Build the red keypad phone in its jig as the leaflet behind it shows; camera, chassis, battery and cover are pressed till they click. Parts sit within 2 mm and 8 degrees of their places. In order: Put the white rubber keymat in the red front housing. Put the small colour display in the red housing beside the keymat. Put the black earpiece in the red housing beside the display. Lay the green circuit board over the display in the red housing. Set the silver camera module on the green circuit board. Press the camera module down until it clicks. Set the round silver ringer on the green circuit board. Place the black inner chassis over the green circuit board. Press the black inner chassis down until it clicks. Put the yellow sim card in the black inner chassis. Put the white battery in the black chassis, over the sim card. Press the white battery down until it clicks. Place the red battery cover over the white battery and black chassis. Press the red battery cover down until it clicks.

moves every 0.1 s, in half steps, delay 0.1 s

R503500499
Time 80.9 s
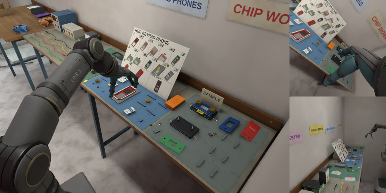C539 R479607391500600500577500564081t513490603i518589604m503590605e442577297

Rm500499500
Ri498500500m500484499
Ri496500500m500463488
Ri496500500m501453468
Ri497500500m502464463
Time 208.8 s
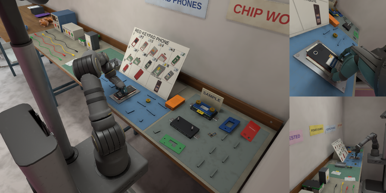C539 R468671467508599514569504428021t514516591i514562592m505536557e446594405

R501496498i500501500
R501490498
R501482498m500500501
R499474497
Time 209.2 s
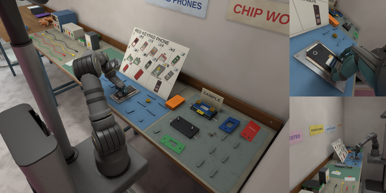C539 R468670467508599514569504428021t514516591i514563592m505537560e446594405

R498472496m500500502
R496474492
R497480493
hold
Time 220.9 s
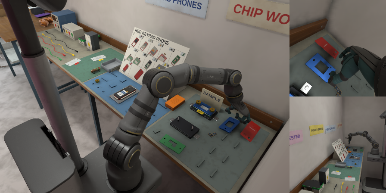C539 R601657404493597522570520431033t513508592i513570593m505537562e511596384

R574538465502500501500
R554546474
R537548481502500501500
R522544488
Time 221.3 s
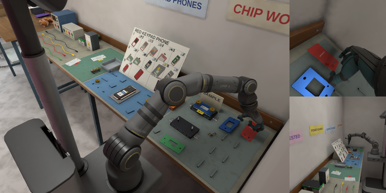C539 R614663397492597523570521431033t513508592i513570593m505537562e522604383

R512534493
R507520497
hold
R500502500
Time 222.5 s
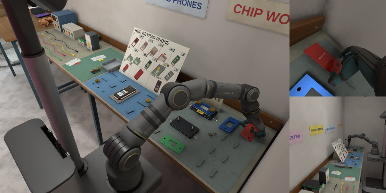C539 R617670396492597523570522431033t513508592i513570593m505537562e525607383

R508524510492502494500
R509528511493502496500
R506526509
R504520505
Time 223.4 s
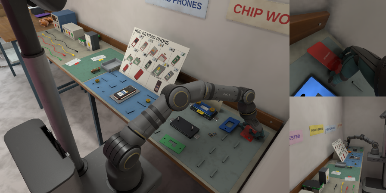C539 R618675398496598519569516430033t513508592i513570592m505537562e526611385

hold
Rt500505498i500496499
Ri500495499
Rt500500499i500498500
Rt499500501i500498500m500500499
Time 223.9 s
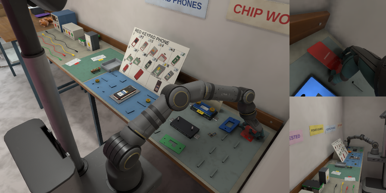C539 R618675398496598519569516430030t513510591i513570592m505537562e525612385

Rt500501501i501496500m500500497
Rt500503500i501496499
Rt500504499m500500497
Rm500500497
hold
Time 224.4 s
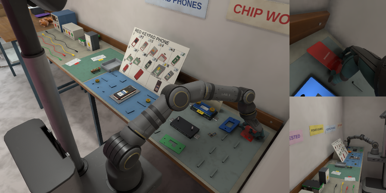C539 R618675398496598519569516430030t513510591i513569591m505537559e526612385

Rt500502500m500500497
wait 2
R500496500
R500486500
R499472502t500504499i500495499
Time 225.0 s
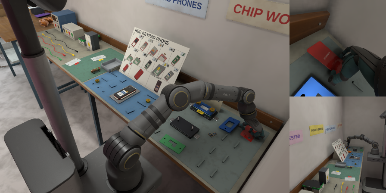C539 R618675398496598519569516430030t513510591i513569591m505537556e526612385

R497458501
R491452496
R486454493
R481460492
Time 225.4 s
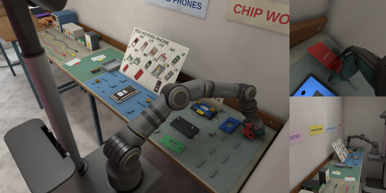C539 R618670398496598519569517430029t514511591i513570591m505537556e525610385

R481470492
hold
hold
hold
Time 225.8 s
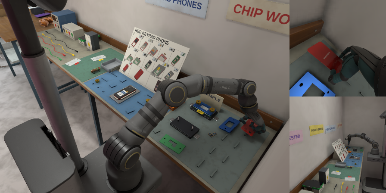C539 R615664397496598519569517430029t514511591i513570591m505537556e521605384

hold
R497486501500492500500
R492470502498484499500
R484448502499470497500
R475436505499460497500
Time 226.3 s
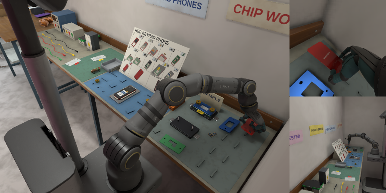C539 R614662397495598518572516432029t514511591i513570591m505537556e520603384

R450436510499448497500
R421448517498440499500
R395468521499432497500
R381484523499428497500t498503499
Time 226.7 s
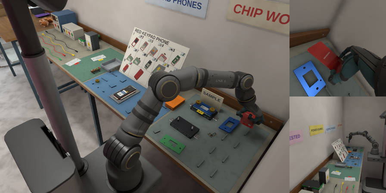C539 R609654398493598517585515449029t514511591i513570591m505537556e512593379

R375496524499426497500
R372500525499426497500
R374500526499428497500
R374500529499428497500
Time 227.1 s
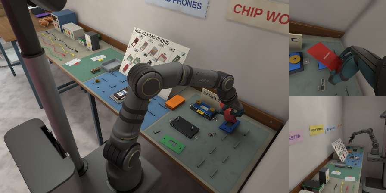C539 R587651402489599512599512493029t513511591i513570591m505537556e496581367

R377500535499428497500
R378502541501428498500
R379500547501428498500
R380500549503428499500
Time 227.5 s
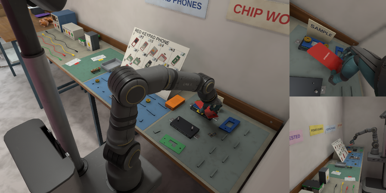C539 R567651408488599506594509533029t513511591i513570591m505537556e486577354

R380500552503428499500
R382500553503426499500
R384500557503426499500
R388500562503426502500
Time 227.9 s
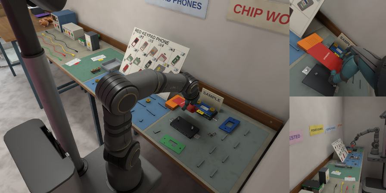C539 R547651417488599502572507569029t513511591i513570591m505537556e480577346

R393500570503428502500
R396500575503428502500
R396500579504428501500
R398500580506426502500
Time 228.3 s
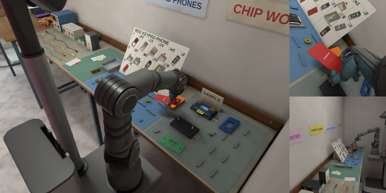C539 R531651426488599499543506590029t513511591i513570591m505537556e481577345

R400500584505426503500
R403500587505426503500
R409500593503428502500
R415500597505428503500
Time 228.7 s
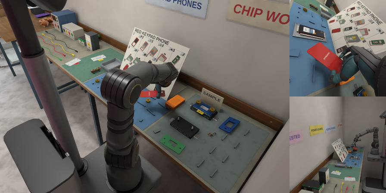C539 R514651439489599496502504600029t513511591i513570591m505537556e483577354

R420500601505428503500
R423502603505428503500
R425508601505428503500e502548622
R432518594504432505500e502558619
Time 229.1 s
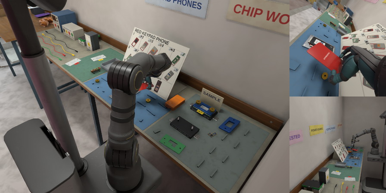C539 R498651458490599493456502590029t513511591i513570591m505537556e484581372

R447542571502450504500
R466562547502472504500
R483570525502490501500
R492564512
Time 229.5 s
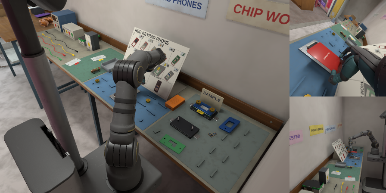C539 R488657471491599491430500572029t513511591i513570591m505537556e485589389

R497550505
R498536503
R499520502
hold
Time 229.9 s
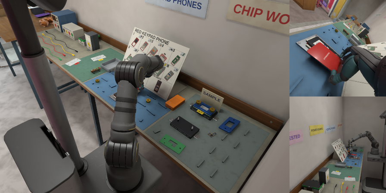C539 R487666473491599492430499571029t513511591i513570591m505537556e486592392

hold
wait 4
R504498498
hold
hold
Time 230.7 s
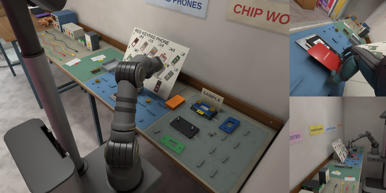C539 R487667473491599492430499571029t513511591i513570591m505537556e486593393

R493500500499500502500
R481502499497500505500
R470504502494500506500
R466506501494500506500
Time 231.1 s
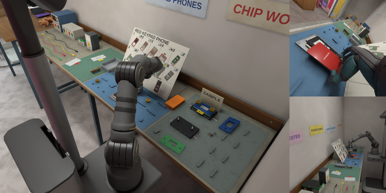C539 R485667473489599491430499571029t513511591i513570591m505537556e486593393

R464506500495502504500
R465504498498502503500
R469502499
R474504499
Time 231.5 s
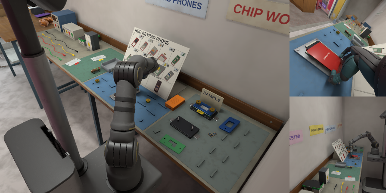C539 R480669473487599488430500572029t513511591i513570591m505537556e484593393

R479506498
R487508498
R494508498
R498508499
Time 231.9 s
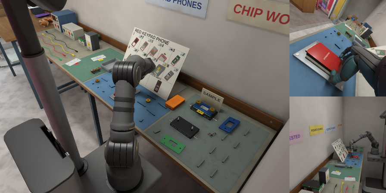C539 R476670473487598488430499572029t513511591i513570591m505537556e483593393

hold
hold
R503500499
hold
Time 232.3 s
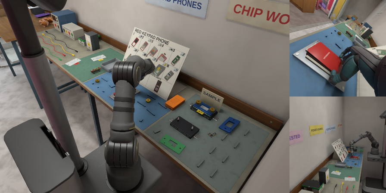C539 R475671473487598488430499572029t513511591i513570591m505537556e483593393

hold
R500498500500496500500
R499498502500494500500
hold
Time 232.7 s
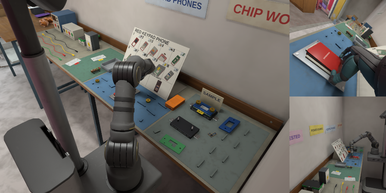C539 R475671474487598488430499571029t513511591i513570591m505537556e483593394

hold
hold
R501500498
hold
hold
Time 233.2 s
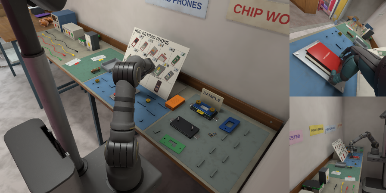C539 R475671474487598488428499570029t513511591i513570591m505537556e483594394

R501498498
hold
hold
Rt500501500i501497500
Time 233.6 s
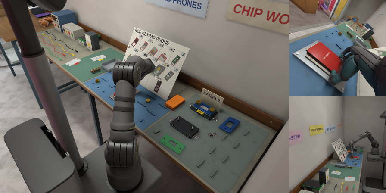C539 R475671474487598488429499570029t512511591i513570591m505537556e483594394

Rt501500500i500499500
Rt500499500i500501501
Rt500498500i500503502
Rt500497501i500504504
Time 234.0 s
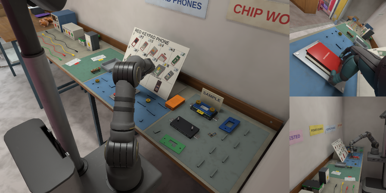C539 R475671474487598488429499570030t513511591i513570591m505537556e483593394

Rt500496503m500500501
Ri500500501m500500503
Rm500500505
R501496498m500500505
R501490498
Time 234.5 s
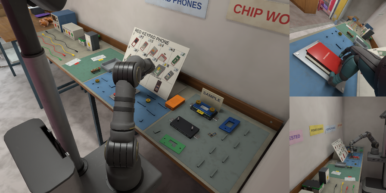C539 R475671474487598488429499570036t513506594i513573595m505537558e483593394

R503482499m500500502
R503474502
R507472504
R508474506
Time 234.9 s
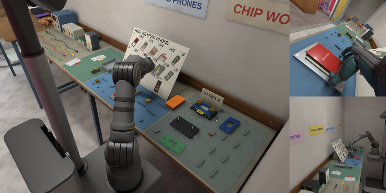C539 R475669474487598488429499570036t513506594i513573595m505537562e483593393

R507482504
R506490502
hold
hold
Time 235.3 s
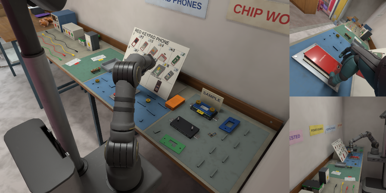C539 R476665475487598488429499570036t513506594i513573595m505537562e483593393

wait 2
Rt513507502i500506501m500500505
Rt534523501i502521502m499509527
Rt545543490i505535497m498545543
Rt534558476i506537488m498582525
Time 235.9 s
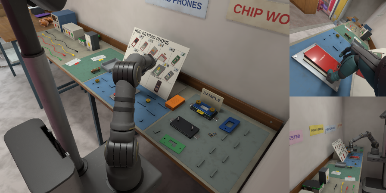C539 R476665475487598488429499570034t520509596i513576596m505536565e483593393

Rt506560467i507524488m500583496
Rt490543474i506513489
Rt486523485i503504496m501512491
Rt492506498i499493507m500494504
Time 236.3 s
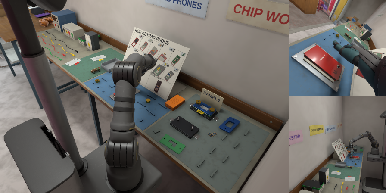C539 R476665475487598488429499570033t561572571i520616586m503619596e483593393

Rt495490507i493467521m499464516
Rt491477512i492441523m500428501
Rt481466508i495434512m501423471
Rt473464498i499453501m502449458
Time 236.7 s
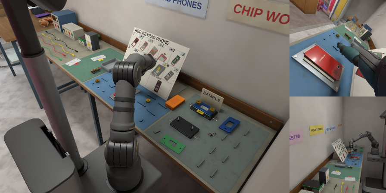C539 R476665475487598488429499570008t548580569i517600599m503603603e483593393

Rt479473494i501477497
Rt488484495
Rt495493499i500500501m500500496
R501498498502500501500t497496498i500498500
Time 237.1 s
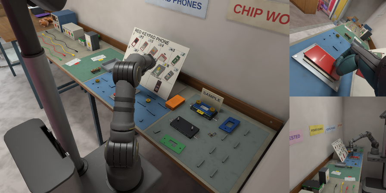C539 R476665475487598488429499570000t521541569i514543605m505536564e483593393

R497500491512502508500t498498499i500497499
R492500483524504514500
R487502472533506520500
R485504468534506518500
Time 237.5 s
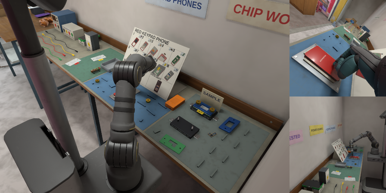C539 R475665474484598493429493570000t518537568i514541605m505537563e484591391

R487510472525506512500i500499500
R491516482
R497518491
R498516496
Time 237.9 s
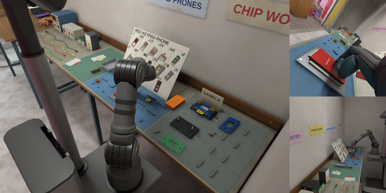C539 R473666470477597509433477570000t518537568i514541605m505537563e486587385

R501514498
R501518498
R501522498
R501526498i500501500
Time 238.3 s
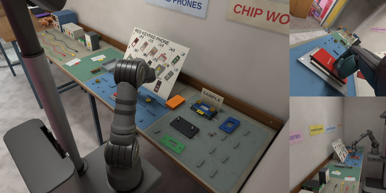C539 R472668470476596511433475570000t518537568i514540605m505537563e486587385

hold
hold
Ri500502501
hold
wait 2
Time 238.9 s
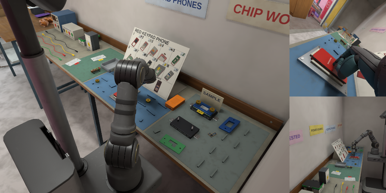C539 R473668470476596512433475570000t518537568i515540605m505537563e486587386

hold
R498510499
R498498499495498497500
R497488501490500486500i499500500
R498480503486500474500
R500474507486502464500i500499500
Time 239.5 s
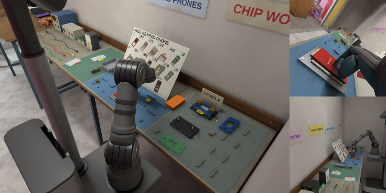C539 R473668470477597510433476570000t518537568i514541605m505537563e485587385

R503474509485502461500
R504482508490502472500
hold
R503496499
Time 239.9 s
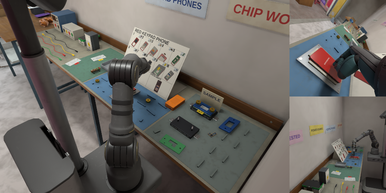C539 R473664471497600501431497572000t518537568i514540605m505537563e481586383

hold
hold
hold
R503486499
R501472498
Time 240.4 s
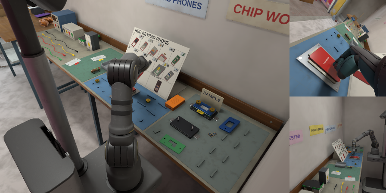C539 R473664471499600500431499572000t518537568i514540605m505537563e481586383

R498452496
R491438489
R483428482
R476424474
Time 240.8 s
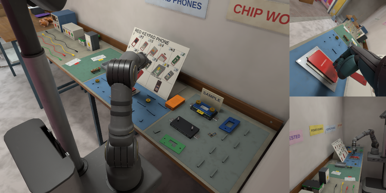C539 R473658470499600500431499572000t518537568i514540605m505537563e480584381

R473430472
R475438473
R480452477
R485464483
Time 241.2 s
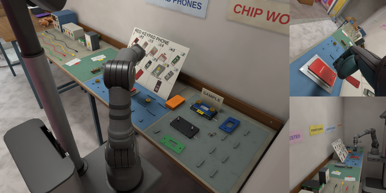C539 R468646466499600501431499572000t518537568i514540605m505537563e479581374

R492478487
hold
hold
hold
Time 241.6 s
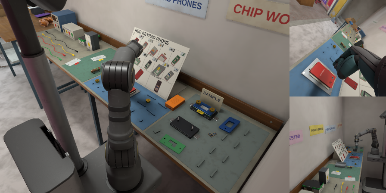C539 R466641464499600501431499572000t518537568i514540605m505537563e479580370

hold
Rt500500502i500503501
Rt499498514i499515503m500500509
Rt497484532i500532504m499511529
Rt496464534i502540500m498537540
Rt496456521i504536497m499549532
